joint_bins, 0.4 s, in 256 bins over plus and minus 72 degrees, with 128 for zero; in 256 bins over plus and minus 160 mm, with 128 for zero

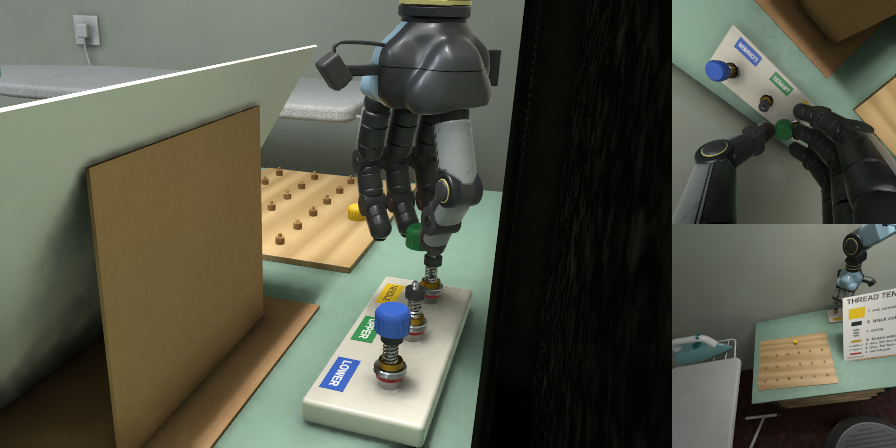R joints 24 51 37 92 -37 50 -98, 792 -1 881, 0 0 -100, -57 82 0, 23, tips 0 -24 175, 30 20 177, 0 23 178, -30 18 177. Torso joints 497. Camera 843 -566 1077, -21 92 -34, 97 23 2

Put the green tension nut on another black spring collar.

132 129 127 127 127 127 124 15 128 128 128 128 128 128 128 128 128 128 128 128 128
